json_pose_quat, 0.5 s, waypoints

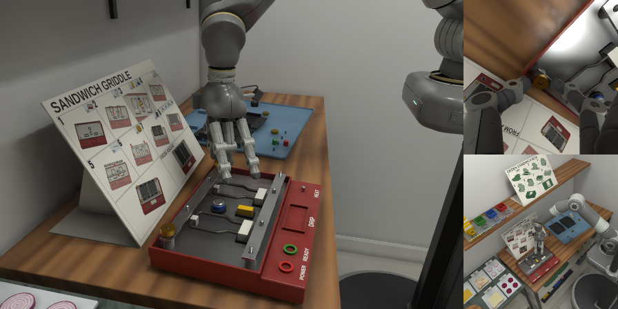R 594 250 947, 1 0 -100, -60 80 -1, 31, tips 0 -28 176, 30 122 159, 0 26 178, -30 118 163. Base. Camera 403 980 1301, 20 -89 -42, -97 -23 3
{"arm": {"position": [0.594, 0.250, 0.947], "rotation": [0.004, -0.315, 0.949, -0.002], "gripper": 0.031, "thumb": [0.000, -0.028, 0.176], "index": [0.030, 0.122, 0.159], "middle": [0.000, 0.026, 0.178], "ring": [-0.030, 0.118, 0.163]}, "base": [0.000, 0.000, 0.000]}

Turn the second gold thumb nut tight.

{"arm": {"position": [0.594, 0.250, 0.945], "rotation": [0.001, -0.726, 0.687, -0.003], "gripper": 0.020, "thumb": [0.000, -0.023, 0.176], "index": [0.030, 0.125, 0.157], "middle": [0.000, 0.020, 0.178], "ring": [-0.030, 0.124, 0.157]}, "base": [0.000, 0.000, 0.001]}
